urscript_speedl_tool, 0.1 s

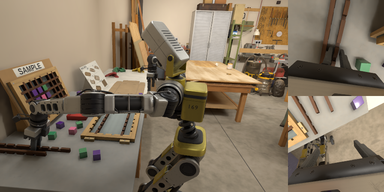R 68 405 1284, 0 100 0, 29 0 96, 110. L -479 518 689, -26 96 2, 7 0 100, 23. Base. Camera 536, 1 35 94, 100 -3 0

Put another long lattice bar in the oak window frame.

speedl(in_tool([0.000, 0.000, 0.000, 0.00, 0.00, 0.00]), a=5) # right
rq_move(0) # right
speedl(in_tool([0.000, 0.000, 0.000, 0.00, 0.00, 0.00]), a=5) # left
rq_move(255) # left
set_base([0.000, 0.000, 0.00])
